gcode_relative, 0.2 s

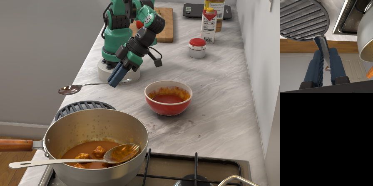R 273 -209 1066, -24 -53 -81, 91 -41 0, 10. Camera 1096 -773 1606, -68 54 -50, 61 79 1

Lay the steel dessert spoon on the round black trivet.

G91 G1 X-18.5 Y1.8 Z-22.2 A-0.2 B-0.1 C-8.5 S0.0
